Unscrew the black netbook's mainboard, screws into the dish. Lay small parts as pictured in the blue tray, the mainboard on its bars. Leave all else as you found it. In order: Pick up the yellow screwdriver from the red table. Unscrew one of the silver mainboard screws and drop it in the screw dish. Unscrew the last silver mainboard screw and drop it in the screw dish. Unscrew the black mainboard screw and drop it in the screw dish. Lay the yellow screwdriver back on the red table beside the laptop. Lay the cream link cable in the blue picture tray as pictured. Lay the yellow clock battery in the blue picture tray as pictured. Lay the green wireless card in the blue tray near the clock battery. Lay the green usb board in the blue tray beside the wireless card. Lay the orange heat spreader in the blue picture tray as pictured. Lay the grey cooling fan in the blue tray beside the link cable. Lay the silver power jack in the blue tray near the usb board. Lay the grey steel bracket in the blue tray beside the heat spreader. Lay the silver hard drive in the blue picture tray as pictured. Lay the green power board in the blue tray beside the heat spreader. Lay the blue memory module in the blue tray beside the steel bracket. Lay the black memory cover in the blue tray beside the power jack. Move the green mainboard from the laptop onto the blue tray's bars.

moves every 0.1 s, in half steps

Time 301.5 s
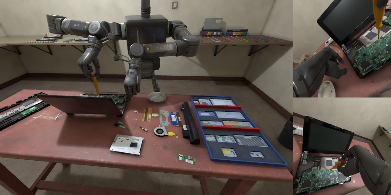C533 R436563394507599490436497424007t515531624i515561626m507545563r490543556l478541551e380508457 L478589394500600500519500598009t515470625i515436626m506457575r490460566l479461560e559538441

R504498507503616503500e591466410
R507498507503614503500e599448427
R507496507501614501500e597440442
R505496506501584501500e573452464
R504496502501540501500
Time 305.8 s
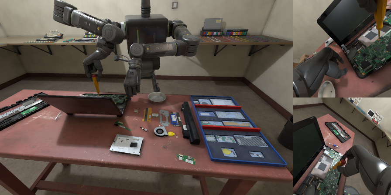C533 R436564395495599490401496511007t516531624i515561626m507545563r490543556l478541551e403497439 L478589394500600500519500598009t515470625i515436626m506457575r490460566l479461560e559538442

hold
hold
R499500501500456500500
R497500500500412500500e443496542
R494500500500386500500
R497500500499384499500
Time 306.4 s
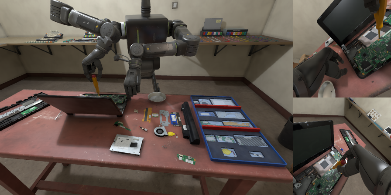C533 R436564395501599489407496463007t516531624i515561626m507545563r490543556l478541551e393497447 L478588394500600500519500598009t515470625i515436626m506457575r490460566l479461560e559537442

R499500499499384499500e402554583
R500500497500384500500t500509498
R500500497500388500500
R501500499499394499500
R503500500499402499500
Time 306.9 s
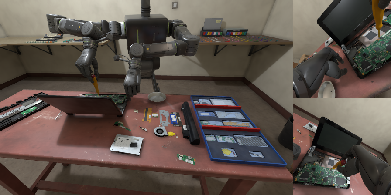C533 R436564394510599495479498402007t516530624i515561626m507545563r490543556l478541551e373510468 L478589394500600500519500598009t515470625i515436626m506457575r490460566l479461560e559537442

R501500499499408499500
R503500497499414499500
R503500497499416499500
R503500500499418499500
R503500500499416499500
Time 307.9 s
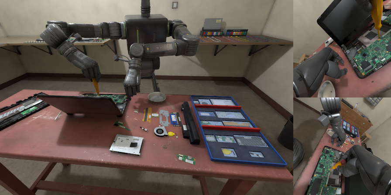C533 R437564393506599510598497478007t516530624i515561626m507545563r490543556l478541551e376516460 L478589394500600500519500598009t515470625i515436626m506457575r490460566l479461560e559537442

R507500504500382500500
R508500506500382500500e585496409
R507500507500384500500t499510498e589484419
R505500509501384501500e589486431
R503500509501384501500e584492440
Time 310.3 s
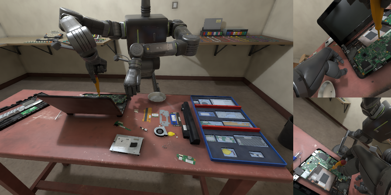C533 R438564395489599504500496600007t515531624i515561626m507545563r490543556l478541551e410505433 L478589394500600500519500598009t515470625i515436626m506457575r490460566l479461560e559537442

R501494501
R501490501500508500500e504494499
R503490500500544500500e491498505
R503492500499586501500e470502515
R500496500500608500500e447512525
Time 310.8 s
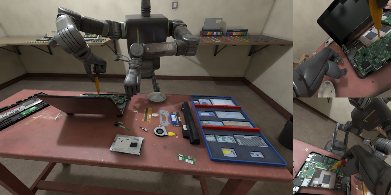C533 R438563395491599507538497592007t515531624i515561626m507545563r490543556l478541551e407504434 L478589394500600500519500598009t515470625i515436626m506457575r490460566l479461560e559537442

R500498497500614500500
R500498497500614500500e418526550
R499496499500614500500
R497496500500616500500
R497494500499614499500
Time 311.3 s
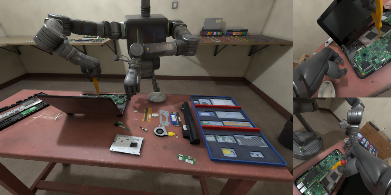C533 R437563394501599512598497517007t515531624i515561626m507545563r490543556l478541551e387509448 L478589394500600500519500598009t515470625i515436626m506457575r490460566l479461560e559537442

R497494500497614500500
R497496503497612500500
R498496504499602499500e451510579
R498498504500592500500
R500496503500584500500
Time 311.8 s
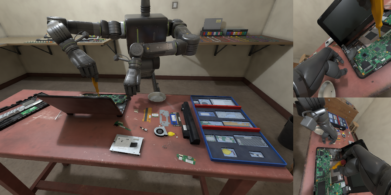C533 R436563394509599506575497434007t515531624i515561626m507545563r490543556l478541551e372511469 L478588394500600500519500598009t515470625i515436626m506457575r490460566l479461560e559537442

R501500504500582500500
R500498503500580500500e488516522
R498496504499580501500e493518507
R498496504499584501500
R498494504499588501500e509500478 Le497496500
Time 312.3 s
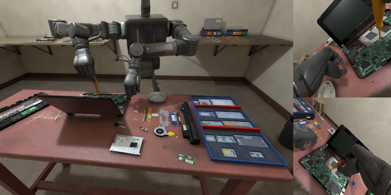C533 R436563394511599498513497401007t515531624i515561626m507545563r490543556l478541551e369515474 L478588393500600500519500598009t515470625i515436626m506457575r490460566l479461560e559537442

R500496506500596500500
R501498504500604500500
R503496503499610501500e555456415
R503498506500612503500
R503496506500616503500e585460404
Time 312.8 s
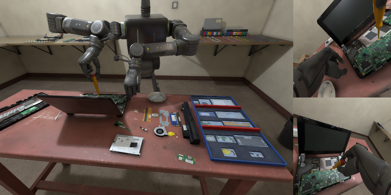C533 R436563395506599489428496430007t515531624i515561626m507545563r490543556l478541551e380508457 L478589393500600500519500598009t515470625i515436626m506457575r490460566l479461560e559537442

R504498507501614501500
R505498506501614501500e594460425 Le497500500
R505498506503614500500e594446442
R504494504501584501500e572456463
R504494504501540501500
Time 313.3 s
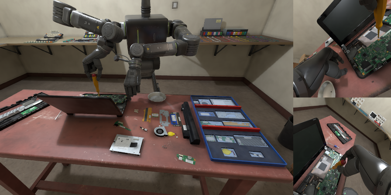C533 R436563395495599489400496509007t515531624i515561626m507545563r490543556l478541551e401498440 L478589393500600500519500598009t515470625i515436626m506457575r490460566l479461560e559537442

hold
hold
R501498501
hold
hold
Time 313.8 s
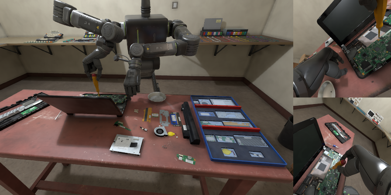C533 R436563395495599490401496510007t515531624i515561626m507545563r490543556l478541551e402497440 L478589394500600500519500598009t515470625i515436626m506457575r490460566l479461560e559537442

hold
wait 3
R501502501
R501506501
R503506503t500510497
hold
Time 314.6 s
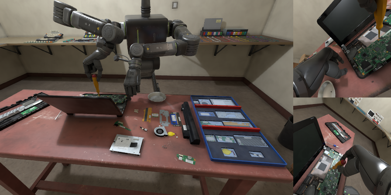C533 R436564395495599490401496510007t515531624i515561626m507545563r490543556l478541551e402498439 L478589394500600500519500598009t515470625i515436626m506457575r490460566l479461560e559537442

hold
hold
hold
hold
hold
hold
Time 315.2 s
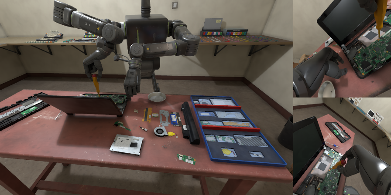C533 R436564395495599490401496510007t515531624i515561626m507545563r490543556l478541551e402498439 L478589394500600500519500598009t515470625i515436626m506457575r490460566l479461560e559537442

hold
hold
hold
hold
hold
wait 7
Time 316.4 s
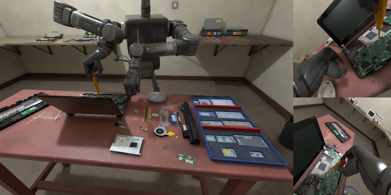C533 R436564395495599490401496510007t515531624i515561626m507545563r490543556l478541551e402498439 L478589394500600500519500598009t515470625i515436626m506457575r490460566l479461560e559537442

hold
R497500500500452500500
R494500500500404500500e438498547
R494500500500378500500
R497500500500376500500
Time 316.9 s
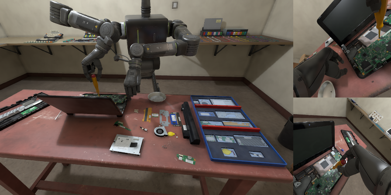C533 R436564395501599489409496459007t515531624i515561626m507545563r490543556l478541551e392498447 L478589394500600500519500598009t515470625i515436626m506457575r490460566l479461560e559537442

R500500497500374500500
R500500497500374500500
R501500499499382499500
R501500499499392499500
R503500497499402499500
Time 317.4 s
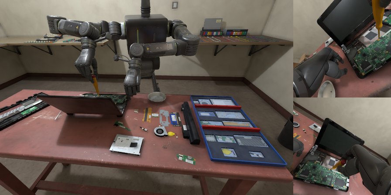C533 R436564394510599496488497401007t515531624i515561626m507545563r490543556l478541551e371511469 L478589394500600500519500598009t515470625i515436626m506457575r490460566l479461560e559537442

R503500497499412499500
R504500499499418499500
R503500500499418499500
R503500500499418499500
R504500499499418499500
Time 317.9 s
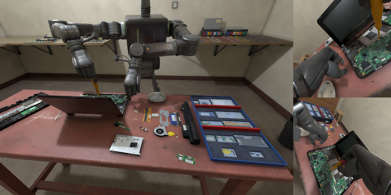C533 R436564393511599504558497419007t515531624i515561626m507545563r490543556l478541551e369515473 L478589394500600500519500598009t515470625i515436626m506457575r490460566l479461560e559537442

R506500500499416499500e518514458 Le499500501
R507500502500406500500e530524439
R507500504500394500500
R508500503501384499500
R510500505501378499500
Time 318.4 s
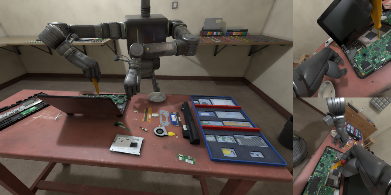C533 R437564393504599510599497490007t515531624i515561626m507545563r490543556l478541551e378518457 L478589394500600500519500598009t515470625i515436626m506457575r490460566l479461560e559537442

R508500506501374499500e590496400
R507500507500372500500e595486411
R505498509500374500500e596486421
R504498510500376500500e588486436
R503500509501386501500e579464453
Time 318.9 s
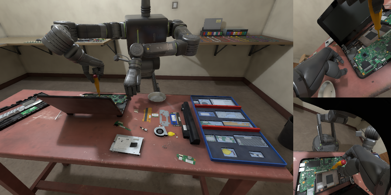C533 R438564394494599509556496583007t515531624i515561626m507545563r490543556l478541551e400516437 L478589393500600500519500598009t515470625i515436626m506457575r490460566l479461560e559537442

R501500507500394503500e570436470
R498498507500396503500e561430481
R497498508500388500500e544438494
R498498507501402501500t502509498e528460498
R501498504501444501500
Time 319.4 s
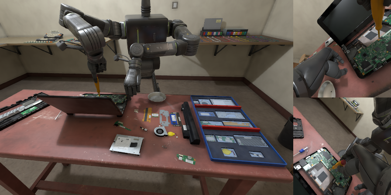C533 R438564395489599500467497594007t515531624i515561626m507545563r490543556l478541551e412501433 L478589394500600500519500598009t515470625i515436626m506457575r490460566l479461560e559537442

hold
R501498501500498500500
hold
hold
hold
hold
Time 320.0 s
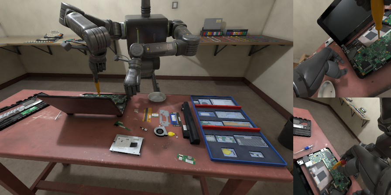C533 R438564395488599499459496591007t516530624i515561626m507545563r490543556l478541551e412500433 L478589394500600500519500598009t515470625i515436626m506457575r490460566l479461560e559537442

R501486501e504490502
R500474503e506482503
R501476501e507484504
Rt500510498e506494500
hold
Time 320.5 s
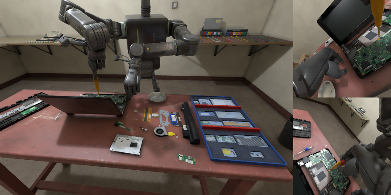C533 R437561395489599499459496591008t516530624i515561626m507545563r490543556l478541551e413498434 L478589394500600500519500598009t515470625i515436626m506457575r490460566l479461560e559537442

R501496501
hold
hold
hold
hold
R527486505500512500500e519492496 L533494515
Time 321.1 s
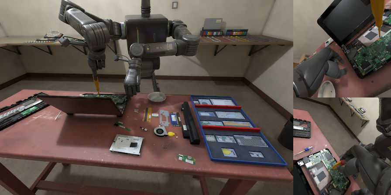C533 R437561395489599499459496591007t515530624i515561626m507545563r490543556l478541551e413497434 L478589394500600500519500598009t515470625i515436626m506457575r490460566l479461560e559537442

R555478506500528500500e537490490 L566490529
R582480508500542500500e547498483 L595486540
R593494509500548500500e545508480 L606488546
R595496507500552500500e543508484 L609482546
R594498510500554500500e539510486 L607484547
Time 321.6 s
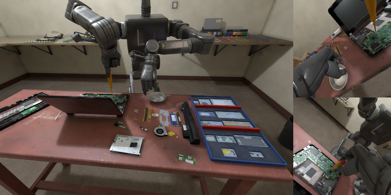C533 R456558397489599503493496600007t515530624i515561626m507545563r490543556l478541551e423497430 L500586403500600499519501598009t515470625i515436626m506457575r490460566l479461560e582536446

R594500510500554500500e532522484 L607484547
R594500510500552500500e523526487 L610484547
R594498510499552499500e515526489 L609482546
R594500510499554499500e516524488 L609486546
R594500510500554497500e510532488 L607484545
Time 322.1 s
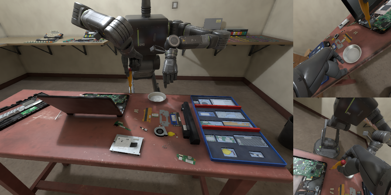C533 R481559399491599508539496592007t515530624i515561626m507545563r490543556l478541551e429502427 L528583414500600500519500598009t515470625i515436626m506457575r490460566l479461560e609533462

R594498510500554497500e507538488 L603484546
R594502510499554499500e503548489 L586488540
R589504507499552499500e505544490 L566490529
R566514506499538499500e504536493 L536494515
R539524504499524499500e506522495 L512498507
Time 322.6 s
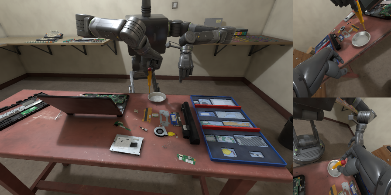C533 R504560401496599512574496567007t515530624i515561626m507545563r490543556l478541551e431511425 L548580423500600500519500598009t515470625i515436626m506457575r490460566l479461560e625530480

R518518502
R504506502499504499500
hold
hold
hold
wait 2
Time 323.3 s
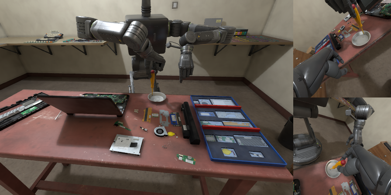C533 R506563401497599511578495563007t515530624i515561626m507545563r490543556l478541551e431512425 L548580423500600500519500598009t515470625i515436626m506457575r490460566l479461560e625530480

hold
hold
R496498501 L496498501
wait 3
R493498501
R489498500
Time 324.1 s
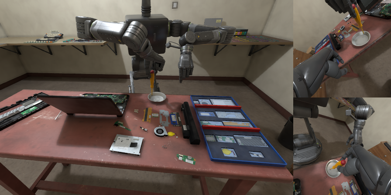C533 R506563401497599511578496563007t515530624i515561626m507545563r490543556l478541551e430512425 L547580423500600500519500598009t515470625i515436626m506457575r490460566l479461560e624530480

R486498500
R486498500
R486498500
R486498500
R486498500
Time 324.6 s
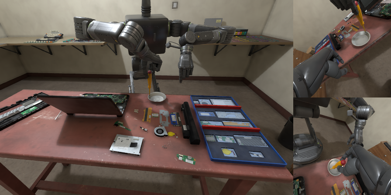C533 R502563401497599511578495563007t515530624i515561626m507545563r490543556l478541551e428513425 L547580423500600500519500598009t515470625i515436626m506457575r490460566l479461560e624530480

R486496500
R486496500
R486496500
R486488500
R489482500
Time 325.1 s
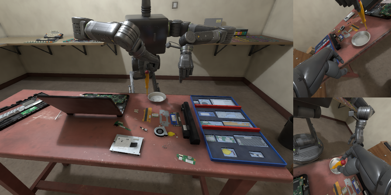C533 R499562400497599511577496563007t515530625i515561626m507545563r490543556l478541551e426513426 L547580423500600500519500598009t515470625i515436626m506457575r490460566l479461560e624530480

R493482501
hold
hold
R499498501
hold
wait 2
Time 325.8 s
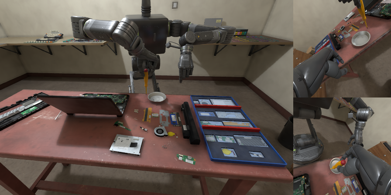C533 R498560400497599511578495563007t515530625i515561626m507545563r490543556l478541551e425512426 L547580423500600500519500598009t515470625i515436626m506457575r490460566l479461560e624530480

R493484507500520500500e477484508
R488474514500542500500
R481474521500562500500
R477488525500572500500e408478542
R477496525499578499500e408472551
